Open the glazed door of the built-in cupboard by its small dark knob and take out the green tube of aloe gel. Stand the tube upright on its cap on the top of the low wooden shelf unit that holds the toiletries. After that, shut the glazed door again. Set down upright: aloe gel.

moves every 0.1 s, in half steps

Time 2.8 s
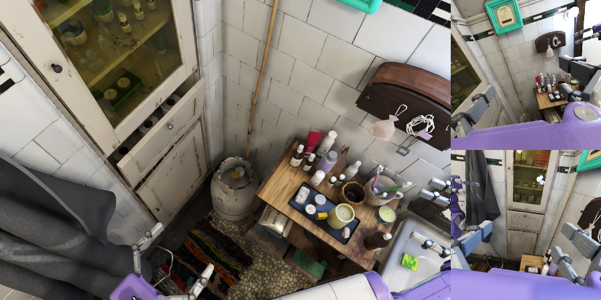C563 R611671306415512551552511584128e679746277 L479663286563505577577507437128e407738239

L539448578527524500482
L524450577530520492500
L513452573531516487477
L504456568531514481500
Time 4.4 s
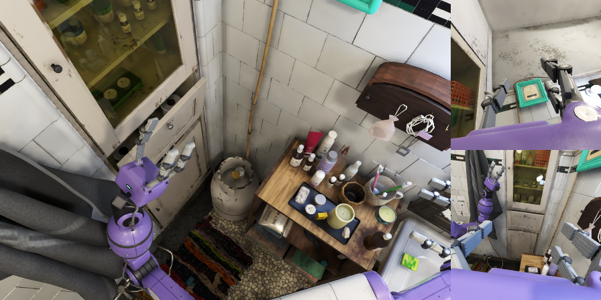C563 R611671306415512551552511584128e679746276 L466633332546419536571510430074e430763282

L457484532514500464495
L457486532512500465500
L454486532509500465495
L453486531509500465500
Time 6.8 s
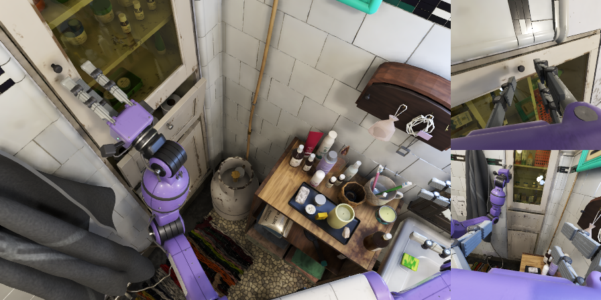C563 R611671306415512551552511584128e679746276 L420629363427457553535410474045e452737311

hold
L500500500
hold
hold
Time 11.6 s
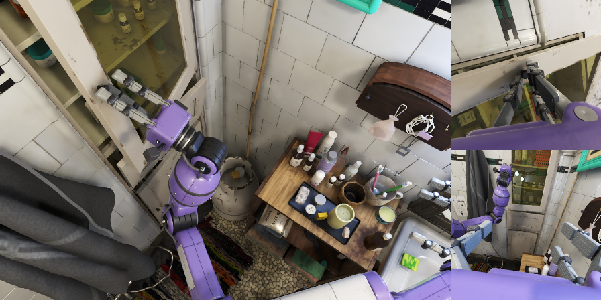C563 R611671306415512551552511584128e679746276 L442626356419458541537409480015e465731317

L591498482500490500500
L590498485498490501500
L593496491498490501508
L594496495498490501507
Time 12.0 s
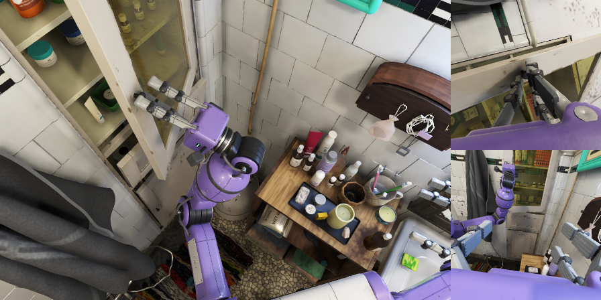C563 R611671306415512551552511584128e679746276 L462626352415458533538409484013e476727321

L595496500498490501500
L595496502498492501500e556472510
L594496508500492503500
L593496512500490503500
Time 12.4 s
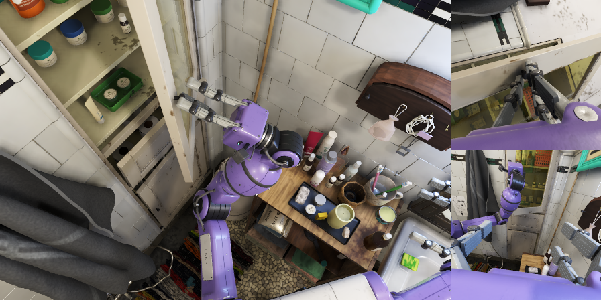C563 R611671306415512551552511584128e679746277 L482626352413458526539409487013e490721324

L592496518498490501500
L592494521498490501500e578478498
L581494523497492503500e575488495
L544494514
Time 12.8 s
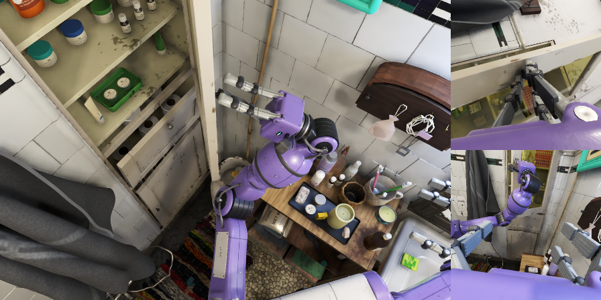C563 R611671306415512551552511584128e679746277 L500626355411459518540409490012e506716323

L511494506
hold
hold
hold
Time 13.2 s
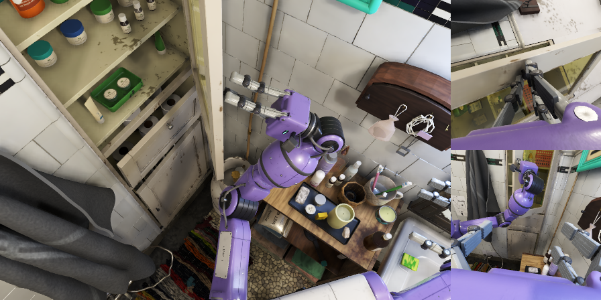C563 R611671306415512551552511584128e679746277 L503626356411459518540409491012e508716323

hold
L500500500500500500500
hold
hold
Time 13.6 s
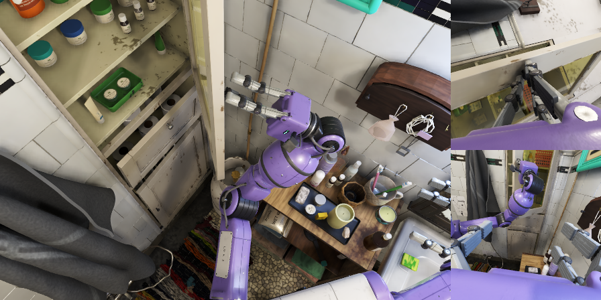C563 R611671306415512551552511584128e679746277 L503626356411459518540409491011e508716323

hold
hold
L501500502500500500516
hold
hold
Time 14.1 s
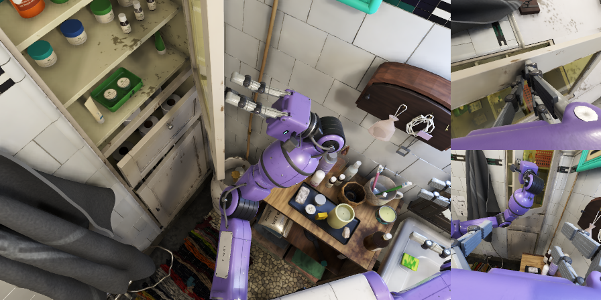C563 R611671306415512551552511584128e679746277 L503626356411459518540409491011e508716323

hold
hold
hold
L498498501498500501500
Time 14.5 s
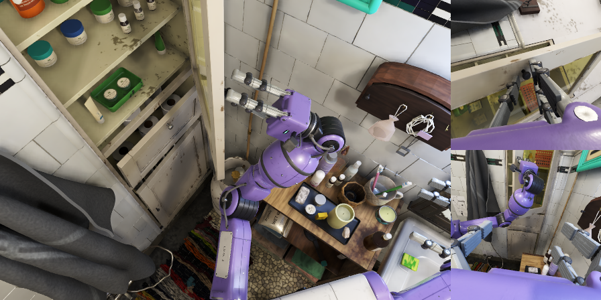C563 R611671306415512551552511584128e679746277 L503626356411459518540409491027e508716323

L498496504500500503500
L498496507500500503500
L498498510
L498498507
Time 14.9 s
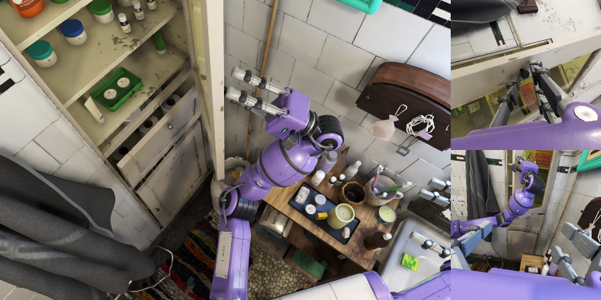C563 R611671306415512551552511584128e679746277 L503626357411458518542409491027e508716323

hold
hold
L500500500500500500485
hold
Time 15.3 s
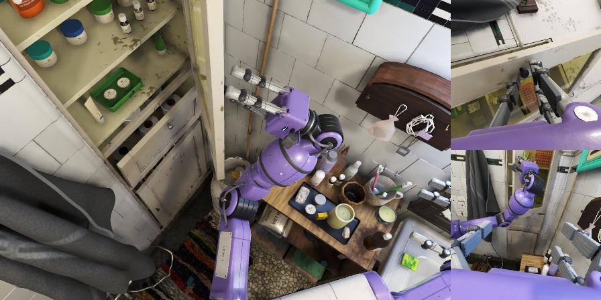C563 R611671306415512551552511584128e679746277 L503625358411458518542409491027e508716323

hold
hold
hold
hold
L500504500500500500495
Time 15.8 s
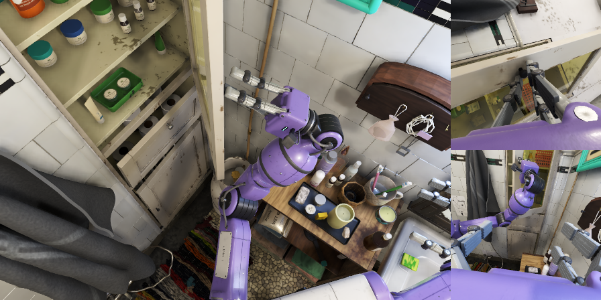C563 R611671306415512551552511584128e679746277 L503625357411457519542410491016e508716323

hold
hold
L510504502500498500500
L521504506500496500500
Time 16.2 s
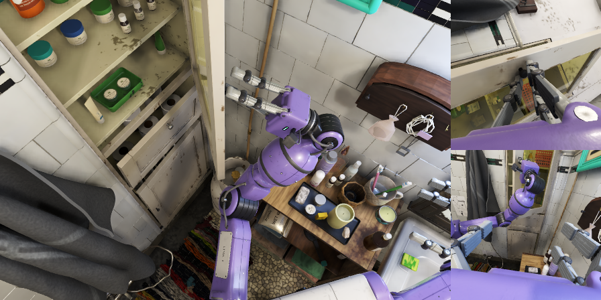C563 R611671306415512551552511584128e679746277 L504625358412457518542410492016e508716323

L540504513500494500500
L555504518500494500500
L570504526500492500500
L577504531499492498500
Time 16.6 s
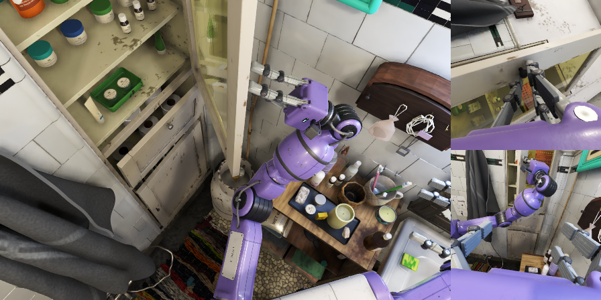C563 R611671306415512551552511584128e679746277 L516625362411457512543410494016e518710321

L571504533499492498500
L560504530500494500500
L544504523
L529504515499498498500
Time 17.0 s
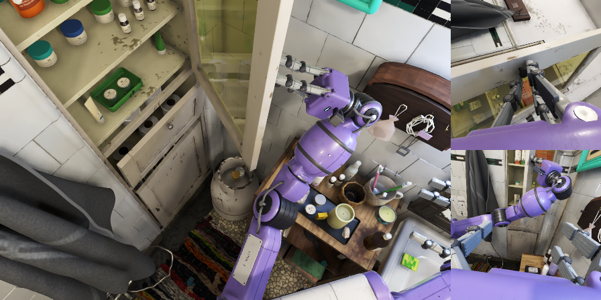C563 R611671306415512551552511584128e679746277 L527625368410457508543410496015e532700314

L514504507
hold
hold
L503504500502500499519
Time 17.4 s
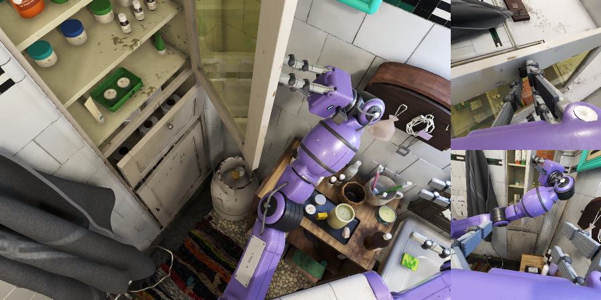C563 R611671306415512551552511584128e679746277 L528625368410457507543410497015e535697312

hold
hold
hold
hold
